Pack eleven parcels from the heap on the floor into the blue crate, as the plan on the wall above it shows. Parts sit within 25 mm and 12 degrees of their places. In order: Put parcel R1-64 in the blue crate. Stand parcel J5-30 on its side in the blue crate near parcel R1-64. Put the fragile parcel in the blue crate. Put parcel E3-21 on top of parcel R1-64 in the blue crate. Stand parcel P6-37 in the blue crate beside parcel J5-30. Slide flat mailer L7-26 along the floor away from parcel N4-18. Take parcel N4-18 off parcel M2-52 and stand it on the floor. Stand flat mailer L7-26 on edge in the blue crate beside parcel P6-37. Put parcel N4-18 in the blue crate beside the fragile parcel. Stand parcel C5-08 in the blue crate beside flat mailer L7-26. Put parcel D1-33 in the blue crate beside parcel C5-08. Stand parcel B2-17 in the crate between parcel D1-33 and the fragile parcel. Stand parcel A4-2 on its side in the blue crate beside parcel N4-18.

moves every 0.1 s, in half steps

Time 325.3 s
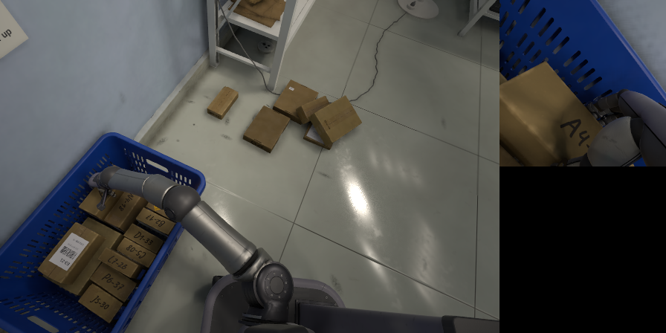C563 R391735335498600497409499541069t513502604i517586605m503580606r489580602e475658299

R501540498
R501530496
R501518498
hold
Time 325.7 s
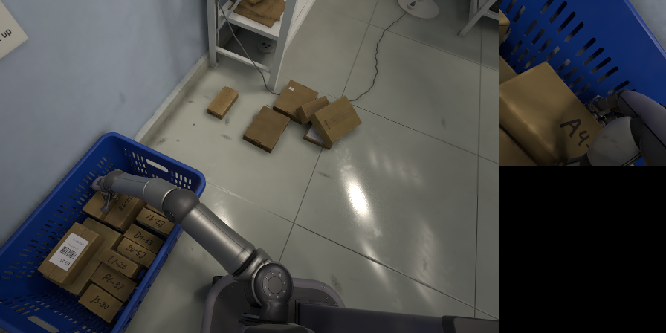C563 R391741335498600497409499541069t513502604i517586605m503580606r489580602e474662299

R500498500t500536494m501490499
hold
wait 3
R498494500
hold
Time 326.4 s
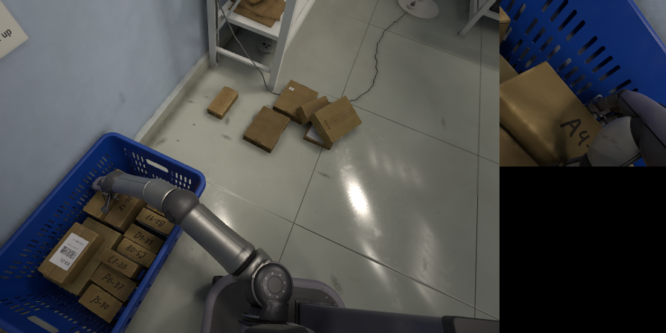C563 R391741335498600497409499541069t513502604i517586605m503580606r489580602e474663299

hold
hold
R498496500t499527498i500493502m501492500r500496500
Rt499509500i500498501m500497500r500499500
Rt500499500i500501500m500501500r500501500
